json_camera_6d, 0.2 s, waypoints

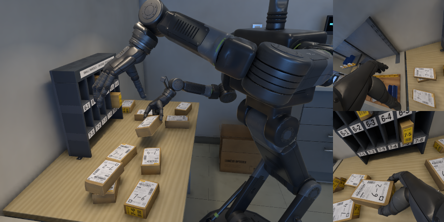R -68 41 1179, -10 90 -43, -87 13 47, 75, tips 15 2 125, 23 92 126, 6 92 126, -9 40 58, -21 39 53. L -121 -36 620, 3 92 39, 94 -16 30, 96, tips 15 12 123, 21 -106 124, 4 -106 125, -13 -107 122, -28 -104 102. Base. Camera 1412, -3 -92 -40
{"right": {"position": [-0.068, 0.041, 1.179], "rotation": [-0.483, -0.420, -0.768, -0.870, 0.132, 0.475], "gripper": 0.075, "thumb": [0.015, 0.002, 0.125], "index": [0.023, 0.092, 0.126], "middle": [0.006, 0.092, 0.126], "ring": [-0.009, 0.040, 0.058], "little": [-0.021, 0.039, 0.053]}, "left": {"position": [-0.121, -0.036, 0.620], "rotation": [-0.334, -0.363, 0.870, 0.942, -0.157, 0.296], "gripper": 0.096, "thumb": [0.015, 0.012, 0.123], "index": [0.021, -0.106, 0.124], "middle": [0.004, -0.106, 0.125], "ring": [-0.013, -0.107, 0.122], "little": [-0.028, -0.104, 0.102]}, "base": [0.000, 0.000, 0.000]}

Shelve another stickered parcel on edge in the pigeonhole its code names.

{"right": {"position": [-0.074, 0.013, 1.149], "rotation": [-0.702, -0.446, -0.556, -0.694, 0.253, 0.674], "gripper": 0.060, "thumb": [0.017, 0.020, 0.125], "index": [0.023, 0.084, 0.127], "middle": [0.005, 0.080, 0.125], "ring": [-0.010, 0.041, 0.057], "little": [-0.021, 0.040, 0.052]}, "left": {"position": [-0.121, -0.036, 0.620], "rotation": [-0.334, -0.362, 0.870, 0.942, -0.157, 0.296], "gripper": 0.096, "thumb": [0.015, 0.012, 0.123], "index": [0.021, -0.106, 0.124], "middle": [0.004, -0.106, 0.125], "ring": [-0.013, -0.107, 0.122], "little": [-0.028, -0.104, 0.102]}, "base": [0.000, 0.000, 0.000]}
